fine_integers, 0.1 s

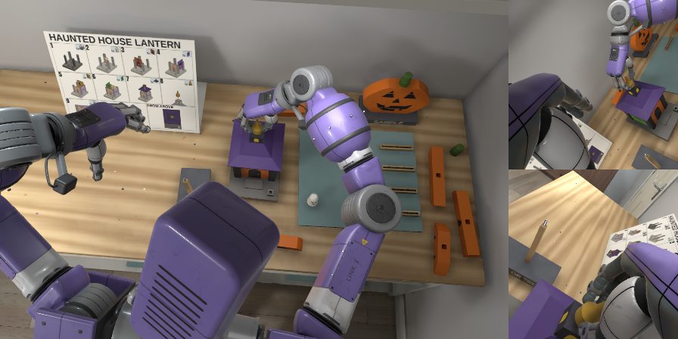R 577 -24 244, 0 3 -100, -9 100 3, 19, tips 15 31 124, 23 64 125, 6 65 125, -10 43 56. L 351 180 501, 0 0 -100, -91 42 0, 96, tips 15 12 123, 21 -106 124, 4 -106 125, -13 -107 122. Base. Camera 111 -113 1146, 36 8 -93, 20 -98 0
57749,-2421,24445,1367,-31354,-413,1902,1470,3081,12361,2347,6432,12487,604,6533,12499,-997,4321,5588,35120,17994,50106,16901,-26482,-85,9600,1502,1199,12308,2110,-10569,12422,397,-10622,12529,-1254,-10689,12155,0,0,0

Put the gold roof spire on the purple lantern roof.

57748,-2420,23845,1373,-31353,-414,421,1554,4877,11765,2269,5519,12220,588,5497,12114,-996,4329,5590,35125,18017,50102,16901,-26481,-85,9600,1502,1198,12309,2110,-10567,12423,397,-10621,12530,-1254,-10689,12155,-19,-14,3
